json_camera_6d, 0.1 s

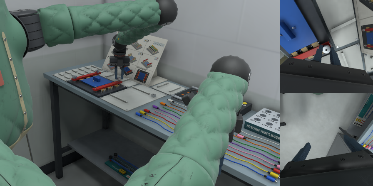R 186 152 759, -6 92 39, 19 -38 91, 110. L -119 -92 1773, -5 92 39, 99 -1 14, 23. Base. Camera 1500, 5 -92 -39
{"right": {"position": [0.186, 0.152, 0.759], "rotation": [-0.981, -0.124, 0.152, 0.188, -0.376, 0.907], "gripper": 0.110}, "left": {"position": [-0.119, -0.092, 1.773], "rotation": [-0.135, -0.395, 0.909, 0.989, -0.006, 0.145], "gripper": 0.023}, "base": [0.000, 0.000, 0.000]}

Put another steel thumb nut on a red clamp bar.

{"right": {"position": [0.186, 0.153, 0.759], "rotation": [-0.980, -0.124, 0.152, 0.189, -0.377, 0.907], "gripper": 0.110}, "left": {"position": [-0.119, -0.087, 1.775], "rotation": [-0.135, -0.396, 0.908, 0.990, -0.007, 0.144], "gripper": 0.012}, "base": [0.000, 0.000, 0.000]}
